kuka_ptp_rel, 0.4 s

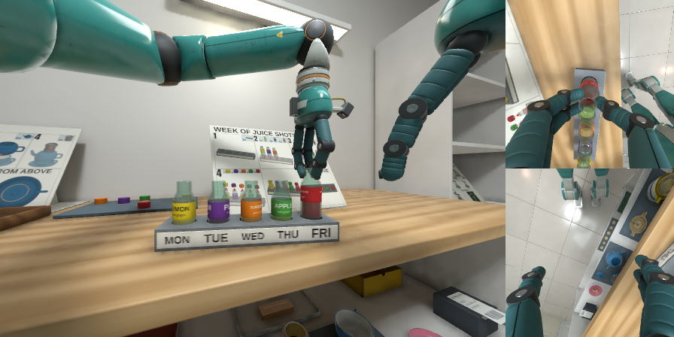R joints 126 42 -67 111 108 -96 10, 371 14 130, 0 0 -100, 0 100 0, 126, tips 0 -75 146, 12 74 147, -12 74 147. L joints -47 140 90 103 -69 90 -70, 461 215 123, 2 1 -100, -60 -80 -2, 15, tips 0 16 145, 12 -16 146, -12 -16 146. Torso joints 389. Base. Head 46 0. Camera 159 65 126, 70 72 0, 72 -70 0

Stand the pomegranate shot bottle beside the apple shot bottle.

R: PTP_REL {A1 0.07, A2 -0.01, A3 0.03, A4 -0.03, A5 0.04, A6 -0.04, A7 0.01}
L: PTP_REL {A1 0.87, A2 0.01, A3 -3.64, A4 1.08, A5 -0.26, A6 -3.16, A7 -0.02}
L: GRIP(0.0)
